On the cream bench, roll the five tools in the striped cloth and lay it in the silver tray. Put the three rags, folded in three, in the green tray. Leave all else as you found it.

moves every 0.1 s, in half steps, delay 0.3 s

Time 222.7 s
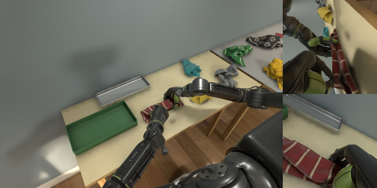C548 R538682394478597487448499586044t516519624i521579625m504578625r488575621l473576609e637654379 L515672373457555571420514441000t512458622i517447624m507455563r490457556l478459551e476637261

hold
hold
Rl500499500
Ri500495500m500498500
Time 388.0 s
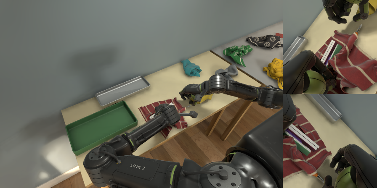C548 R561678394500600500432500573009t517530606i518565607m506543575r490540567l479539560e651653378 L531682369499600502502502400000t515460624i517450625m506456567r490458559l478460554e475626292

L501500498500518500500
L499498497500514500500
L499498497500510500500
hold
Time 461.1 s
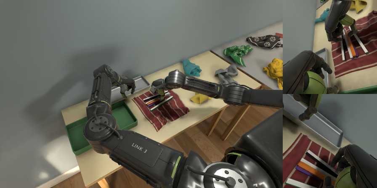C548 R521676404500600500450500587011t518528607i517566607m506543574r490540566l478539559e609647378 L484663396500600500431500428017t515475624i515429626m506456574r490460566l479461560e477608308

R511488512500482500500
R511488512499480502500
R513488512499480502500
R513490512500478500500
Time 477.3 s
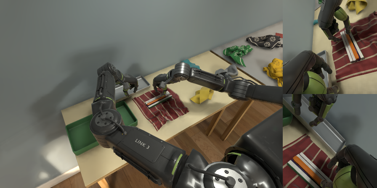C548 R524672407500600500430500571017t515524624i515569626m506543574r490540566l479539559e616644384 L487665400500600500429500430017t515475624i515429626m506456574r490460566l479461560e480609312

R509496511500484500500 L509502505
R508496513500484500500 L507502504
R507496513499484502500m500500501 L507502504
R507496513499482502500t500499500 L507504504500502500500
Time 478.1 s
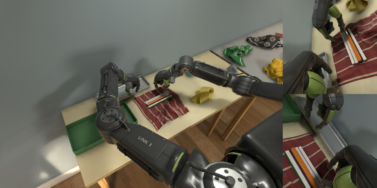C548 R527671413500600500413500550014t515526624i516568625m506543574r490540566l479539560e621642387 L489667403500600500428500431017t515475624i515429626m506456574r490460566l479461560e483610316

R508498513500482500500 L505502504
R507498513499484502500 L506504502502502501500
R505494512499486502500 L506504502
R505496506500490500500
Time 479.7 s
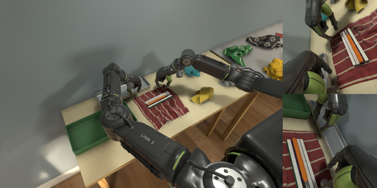C548 R529671419500600500404500528015t515526624i516568625m506543574r490540566l479539560e623637391 L491669406500600500426500433017t515475624i515429626m506456574r490460566l479461560e485612319

R507496513500484500500 L508506502
R505496512500482500500 L506506502500502500500
R503496509500482500500 L504508501
R504498508499482502500 L504508501
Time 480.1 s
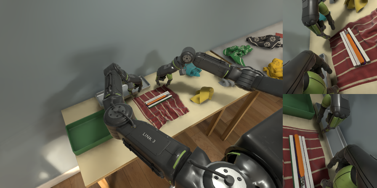C548 R530671422500600500401500517015t515526624i516568625m506543574r490540566l479539560e623636391 L492671407500600500426500433017t515475624i515429626m506456574r490460566l479461560e487613321

R503498509499482502500 L504508499499502502500
R503498509500482500500 L506506500
R503498509500480500500 L504506499
R503502509500480500500 L503506499
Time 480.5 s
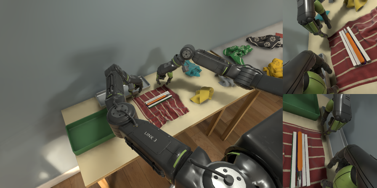C548 R531671424500600500400500503015t515526624i516568625m506543574r490540566l479539560e621634392 L493673408500600500425500434017t515475624i515429626m506456574r490460566l479461560e489614322

R501502511501478503500 L503506499
R503504509501478503500 L503506499
R503506509500480500500 L501508496
R501508509500480500500 L501508496
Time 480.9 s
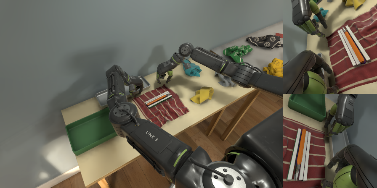C548 R531672427500600500401500487015t515526624i516568625m506543574r490540566l479539560e618631393 L493675408500600500424500435017t515475624i515429626m506456574r490460566l479461560e490615323

R502510507500482500500 L501508496
R503510505500486500500 L503506497
R503512503500490500500 L503506497
R502514501502494501500 L503506499
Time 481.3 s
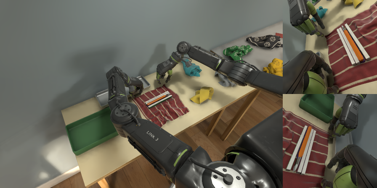C548 R531674430500600500404500471015t515526624i516568625m506543574r490540566l479539560e612628392 L493678408500600500424500435017t515475624i515429626m506456574r490460566l479461560e491616324

R501518498 L501506498
R503524499 L503504497
R503522499500500500500 L503502497
R503516497 L501500496
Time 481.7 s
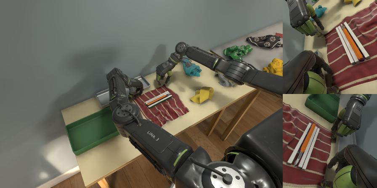C548 R532677431500600500407500465015t515526624i516568625m506543574r490540566l479539560e608625391 L493680409500600500424500434017t515475624i515429626m506456574r490460566l479461560e492617325

R501506496
hold
L503498497
hold
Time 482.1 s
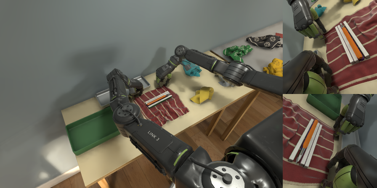C548 R532682431500600500407500464015t515526624i516568625m506543574r490540566l479539560e606626390 L493681408500600500424500435017t515475624i515429626m506456574r490460566l479461560e493617325

hold
hold
L504496495
R503496497
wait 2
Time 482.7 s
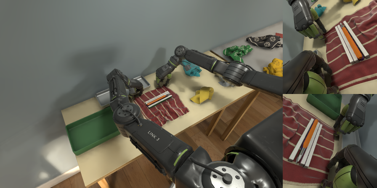C548 R532682431500600500407500464015t515526624i516568625m506543574r490540566l479539560e606626390 L493681408500600500424500435017t515475624i515429626m506456574r490460566l479461560e493618325

hold
R503498497 L503498497
R503500497 L503500497
R503502497 L503502497
L501504496
R503502497 L501504496
R503502497 L503502497i499501500
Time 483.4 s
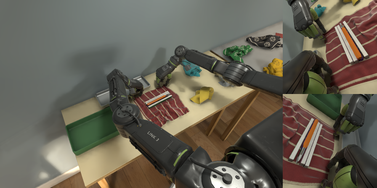C548 R532682431500600500407500465015t515526624i516568625m506543574r490540566l479539560e606626390 L493681408500600500424500435017t515475624i515429626m506456574r490460566l479461560e493618324

R501502496 L503504497i499502500
R501502496 L501504496500500500500i500502499
Li500502499
Li500502499
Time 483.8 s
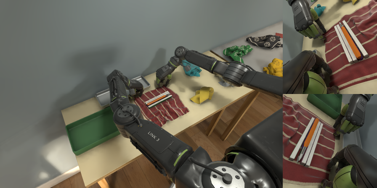C548 R532683431500600500406500465015t515526624i516568625m506543574r490540566l479539560e605626390 L493682408500600500424500435017t515475624i515430626m506456574r490460566l479461560e493618325

Li500502500
Li500502500
Lt500496500i500502500m500500499
Lt501493499i501505499m500500497r500500497l500500498
R503502497 Lt500494499i500504499l500500497
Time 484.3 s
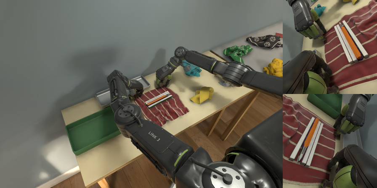C548 R532684431500600500407500465015t515526624i516568625m506543574r490540566l479539560e605626390 L493682408500600500424500435015t515474624i515433625m506456574r490460566l479461560e494618325

Lt500496499i500502500m500500497r500500497
Lt500499500m500500498r500499498l500499498
L501504496i500499500
Lt500501500r500499500l500499500
Lm500500501l500500501
Lr500500501
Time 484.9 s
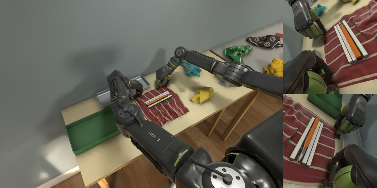C548 R532684431500600500407500464015t515526624i516568625m506543574r490540566l479539560e605626390 L493682408500600500424500435008t515469624i516436625m506456570r490460563l479461556e494618325

Lm500500502r500500501l500501501
Lr500500501
Ll501500501
Lt500501501m500500501r500500501
hold
R501504496t501502500i500498500 Lt500497500i500502500
R499504496t500507499i500493499m500500498r500500499l500500498 L503504497t501493498i501507499m500500498r500500498l500500498
R497502495t501511497i501489497m500500497r500500497 L504504499t501491497i501509498m500500497r500500497
R497502495t501512497i501490497m500500497l501500497 L504504499t501492498i501508498m500500497l500500498
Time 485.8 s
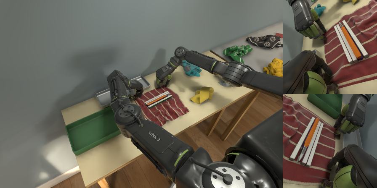C548 R532684431500600500407500464015t515526624i516568625m506543574r490540566l479539560e605626390 L493682408500600500424500435008t515469624i516435624m506457572r490459564l479461558e494618325

R497502495t501508498i501493498m500500497r500500497 L503502497m500500497r500500497l500499498
R497500495m500500497r500500497l501501497 L503500497t500498500m500500497l501499498
R495498494t500502500m500500497r500500497 L505502497t500497500i500503500m500500497r500500497l501499498
R495500494t500502500i500498500m500500497r500500497l500500498 L504502499m500500497r500500497l500499498
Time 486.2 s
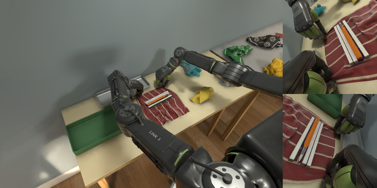C548 R531684431500600500407500465000t516537622i517557623m506543571r490540563l479539557e604626389 L494683409500600500424500435000t516461622i517444623m506457569r490459562l479460556e495619326

R497500495t500503500m500500497r500500497l500500498 L504504499t500496499i500503499m500500497l500500498
R499502496i500498500m500500497l500500498 L506504500t500494499i500504499r499499498l500500498
R497502497t500503500i500498500m500500497r500501498l500501498 L506504500m500499498l500499498
R497502497t500503500i500497500l500501498 L506502500
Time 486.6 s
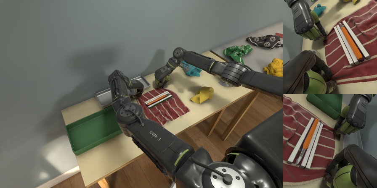C548 R530684430500600500407500464000t516539621i517554622m507543567r490540560l479540554e602625389 L494683409500600500424500434000t516461622i517445623m507457565r491459558l479459553e495619326

Rt500503499i500497499m500501498r499501498 Lt500494498i501505499m500499499r500499499
R501502496t500504499i500496499r499501499l500501499 L504504499t500494498
Rm500501499 Lt500493498r500499499
Rr500502499 Li501505498r500499499
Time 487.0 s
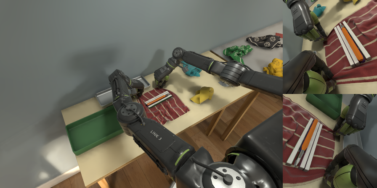C548 R529684430500600500407500464000t516541622i517553623m507543564r490541558l479541552e601624388 L495683410500600500424500434000t516460623i516445623m507456563r490459557l478458551e496618327

Rt500504499
Ri501496499 L503502497
Li500506498
hold
R503504497t500505499 Li501506498
L501504496
Ri500495498 Lt500492497
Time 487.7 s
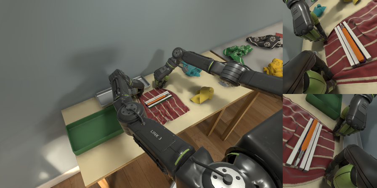C548 R529684430500600500407500464000t516542622i517552623m507545563r490543556l478542551e601624388 L495683410500600500424500435000t516460623i517446624m507455563r490457556l478458551e496618327

Rt501506498
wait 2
R503500497502500501500 L503500497502500501500
R504496495503500503500 L504496495503500503500
R506490494505500504500 L504490493505500504500
R509484492507500504500 L505484491507500504500
R507480490507500504500i501494498 L505480491509500505500
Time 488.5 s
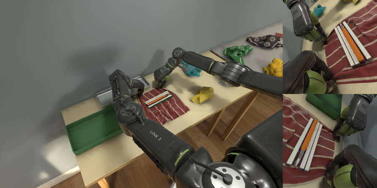C548 R529684430499600501407500464000t516542622i517552623m507545563r490543556l478542551e602625388 L495683410500600501424500434000t516460623i517446624m507455563r490457556l478458551e495619326

R506480489507500504500 L506480494509500505500
R504484493507500504500t500499502i500501502m499499511r500497510l501497509 L504486495
Ri500500502 L503492497502500501500
Rt500501501i500498501
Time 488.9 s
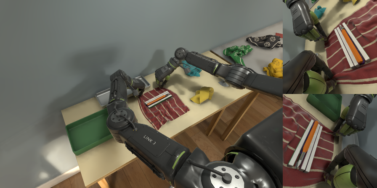C548 R529681429496600506407499464000t515542622i517553624m507545563r490543556l478542551e610630390 L496680409496600506424501435000t516460623i517446624m507455563r490457556l478458551e489618320

Rt500501500i500498499l500500502
Rt501505499i501494498l500500499
Rt500502499i500498499
R503496499498498499500t500493500i499507500
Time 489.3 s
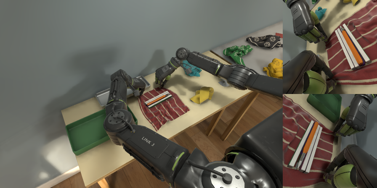C548 R529680428495600508407498464000t515541624i516553626m506544574r490540566l479539560e613632390 L496679409495600508424501435000t516460623i517446624m507455563r490457556l478458551e487618318

R503496499496496501500t500484500i499516500l500500501
R502496501494496500500t500483500i499517500
R502496501494496500500i499512500
R502494501494494500500
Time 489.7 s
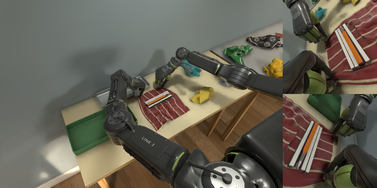C548 R530680428495600507407498464000t515540624i516554625m506544574r490540566l479539559e612632390 L496679409495600508424501435000t516460623i517446624m507455563r490457556l478458551e487618318

R503496499494494500500
R501496498494496500500
R503496499496498501500
R503496499498498499500
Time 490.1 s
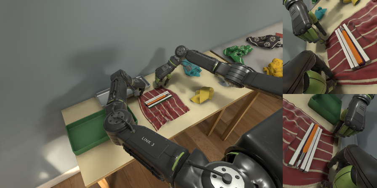C548 R530680429495600502408496460019t515523624i515570625m506544574r490540566l478539560e608629390 L496679409495600508424501435000t516460623i517446624m507455563r490457556l478458551e487618318

R503496499498498499500
hold
R501498496
R500498494
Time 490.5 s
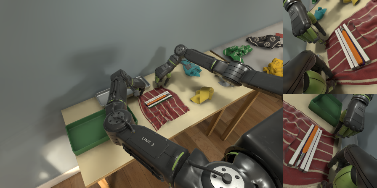C548 R529679429495600499409495458019t515523624i515570625m506544574r490540566l478539560e605626390 L496679409495600508424501435000t516460623i517446624m507455563r490457556l478458551e487618318

hold
hold
hold
hold
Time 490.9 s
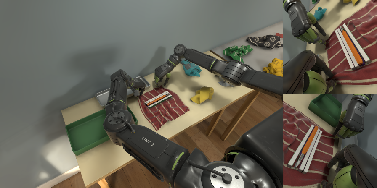C548 R529679429495600498409495458019t515523624i515570625m506544574r490540566l478539560e604625390 L496679409495600508424501435000t516460623i517446624m507455563r490457556l478458551e487618318

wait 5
R499498497501500498500
R497502497
R495504496501500496500
R496508499
R497508497503498499500
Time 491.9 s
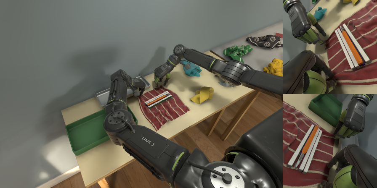C548 R529680429496600498409496458019t515523624i515570625m506544574r490540566l478539560e603624390 L496679409495600508424501435000t516460623i517446624m507455563r490457556l478458551e487618318

R500508494e468476490
R504506495501500498500e482480492
R506502494e493494496
R508500496
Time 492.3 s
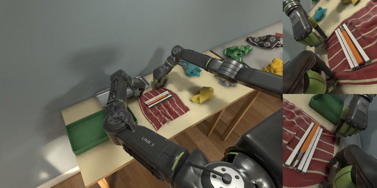C548 R527682429498600499410498457019t515523624i515570625m506544574r490540566l478539560e596619387 L496679409495600508424501435000t516460623i517446624m507455563r490457556l478458551e487618318

hold
hold
hold
R504498495
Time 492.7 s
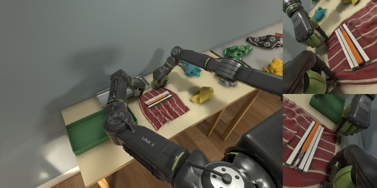C548 R528683429499600499409498458019t515523624i515570625m506544574r490540566l478539560e594617386 L496679409495600508424501435000t516460623i517446624m507455563r490457556l478458551e487618318

R504500493
R504504493
R506506494
R506506494
hold
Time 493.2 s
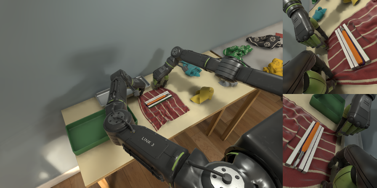C548 R528684429499600499409499458020t515523624i515570625m506544574r490540566l478539560e593617386 L496679409495600508424501435000t516460623i517446624m507455563r490457556l478458551e487618318

hold
Rt501502500i500498500
Rt501507499i500493499m500500499r500500499l501501498
R504506493t501511498i501489497m501500497r500500497
Rt501512498i501490497l501500497
R504504493499500502500t501509498i501493498m500500497r500500497l501500497
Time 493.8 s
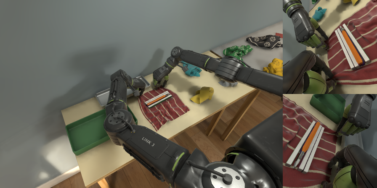C548 R528684429499600500409499458019t514523624i515570625m506544574r490540566l478539560e593617386 L496679409495600508424501435000t516460623i517446624m507455563r490457556l478458551e487618318

R504502495m500500497r500500497
R504502495t501503500i500498500m500500497r500500497l500500498
R504502493i500498500m500500497r500500497l500500498
R504504493t500502500i500498500m500500497l500500498
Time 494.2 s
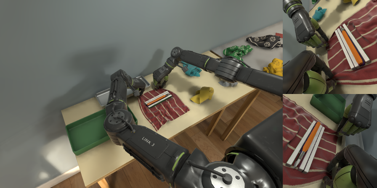C548 R528684429499600499409499458003t515534622i516559623m507544571r490540563l479539557e593617386 L496679409495600508424501435000t516460623i517446624m507455563r490457556l478458551e487618318

Rt500500501i500500501m500500497r500501497l500501498
R506506494t500498501i499502501m500500497l500501498
Rt500497502i499503502m500501499r500501499l500501499
Rt500498501i499502501r500501500l500501500
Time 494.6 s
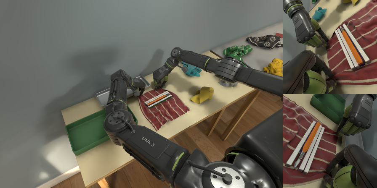C548 R527684429498600499409498458000t516536622i517556622m507544567r490540560l479539554e593617386 L496679409495600508424501435000t516460623i517446624m507455563r490457556l478458551e487618318

Rm500500502r500501501l500500501
R504506493t500503500i500496499
Rt501505499i501494498m499500500r499501499
Rt501506499i501494498m500501498l500501499
Ri501496499r500501498l500501498
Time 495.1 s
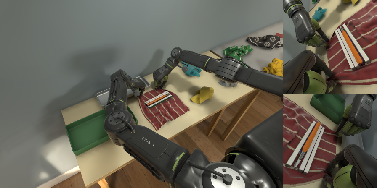C548 R527684429498600499409498458000t515536622i516558624m507544565r490541558l478541553e593617386 L496679409495600508424501435000t516460623i517446624m507455563r490457556l478458551e487618318

Rm500500498
R502506492t501504499i501496499m500500499
Rm500500499
R502504492t500505499i500496499
Rr499501499
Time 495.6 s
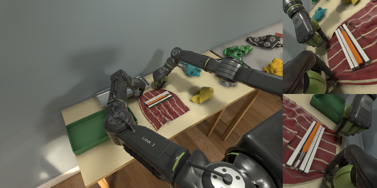C548 R527684428498600499409498458000t515539622i517554623m507545564r490543557l478542551e593617386 L496679409495600508424501435000t516460623i517446624m507455563r490457556l478458551e487618318

R504506493i500495499
Rt501506498
hold
Rt501507498i501494498
R504504495
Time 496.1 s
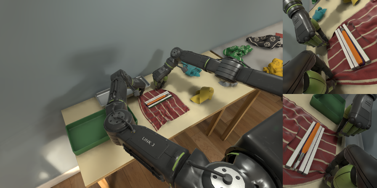C548 R527684428498600499409498458000t515539623i517553624m507545563r490543556l478542551e593618386 L496679409495600508424501435000t516460623i517446624m507455563r490457556l478458551e487618318

hold
hold
R506506495
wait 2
R503504497e510510501
R505502497502500501500e531524510 L503496499502500501500
R508500496504500501500e546534514
R508496494505500504500e546534513 L503496499501500503500
R508492494507500504500 L503498497503500503500
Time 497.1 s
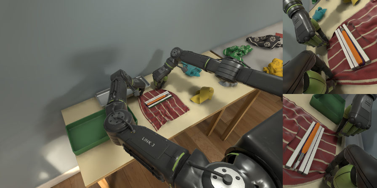C548 R527684428498600499409498458000t515539623i517553624m507545563r489543556l478542551e594618386 L496679409495600508424501435000t516460623i517446624m507455563r490457556l478458551e487618318

R506488494507502504500 L504496495
R507486492510502503500 L502496494504500501500
R507486492510500503500 L503494497506500502500
R506488495507500504500 L503494497505500504500
